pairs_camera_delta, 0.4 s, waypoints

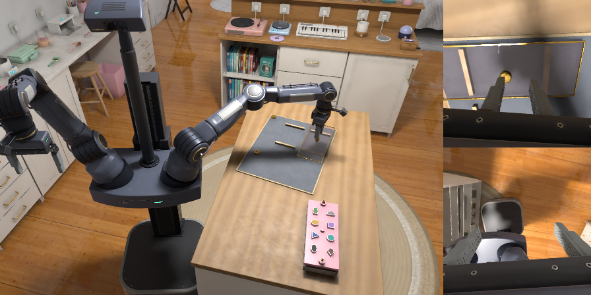R -524 61 1020, 1 76 65, -100 2 0, 110. L 449 -65 1640, 1 77 64, -54 55 -64, 36. Base. Camera 1983, -1 -76 -65

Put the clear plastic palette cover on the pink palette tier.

R: position x=+0 y=+0 z=+0 rotation rx=+0.0 ry=+0.0 rz=+0.0 | L: position x=+4 y=-1 z=+26 rotation rx=+0.2 ry=-5.7 rz=-4.7 | base forward=+0 left=+0 turn_left=+0.0
